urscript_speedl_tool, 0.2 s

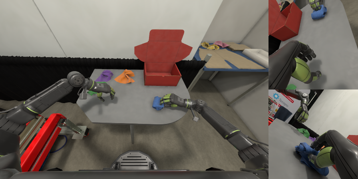R 202 545 351, -70 68 22, -65 -73 21, 6, tips 16 39 123, 22 60 126, 4 60 125, -12 55 122, -28 57 109. L -177 482 351, 0 100 0, -93 0 -37, 41, tips 15 -19 124, 21 -75 125, 4 -75 125, -13 -75 122, -28 -77 109. Base. Head 0 48. Camera 1361, 0 74 67, 100 0 0

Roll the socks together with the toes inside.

speedl(in_tool([-0.003, -0.009, 0.002, 0.00, 0.00, 0.00]), a=5) # right
rq_move(255) # right
set_thumb([0.000, 0.000, 0.000]) # right
set_index([0.000, 0.000, 0.000]) # right
set_middle([0.000, 0.000, 0.000]) # right
set_ring([0.000, 0.000, 0.000]) # right
set_little([0.000, 0.000, 0.000]) # right
speedl(in_tool([0.000, 0.000, 0.000, 0.00, 0.00, 0.00]), a=5) # left
rq_move(146) # left
set_thumb([0.000, 0.000, 0.000]) # left
set_index([0.000, 0.000, 0.000]) # left
set_middle([0.000, 0.000, 0.000]) # left
set_ring([0.000, 0.000, 0.000]) # left
set_little([0.000, 0.000, 0.000]) # left
set_base([0.000, 0.000, 0.00])
set_head([0.00, 0.00])
